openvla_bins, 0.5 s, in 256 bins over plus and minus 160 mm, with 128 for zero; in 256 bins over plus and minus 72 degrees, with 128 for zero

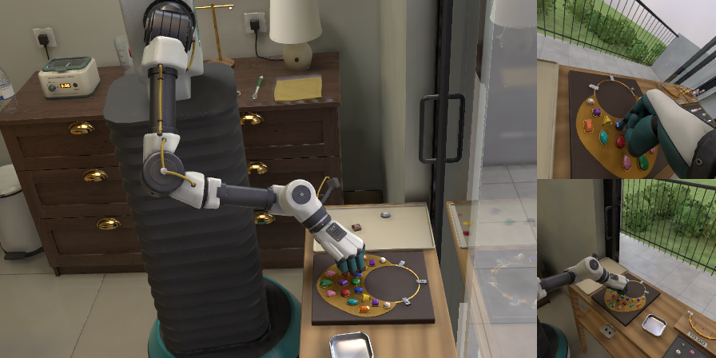R 202 211 1567, 27 81 52, 70 20 -68, 0, tips 21 44 80, 18 44 123, 6 43 74, -10 40 67, -22 39 60. Base. Camera 1086, -10 -83 -54

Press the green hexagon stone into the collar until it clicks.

124 129 108 127 128 127 0 128 128 128 128 126 128 128 128 128 128 128 128 128 128 128 128 128 128
